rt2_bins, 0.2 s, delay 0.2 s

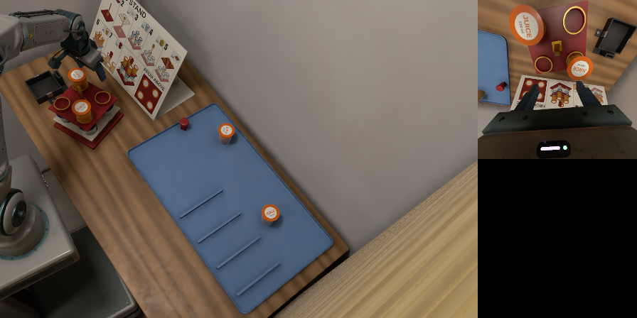R 437 349 221, 14 7 -99, -43 90 0, 75. Base. Camera 262 -564 1330, 33 34 -88, 84 -52 12

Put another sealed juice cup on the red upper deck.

0 155 101 121 127 131 119 81 128 128 128
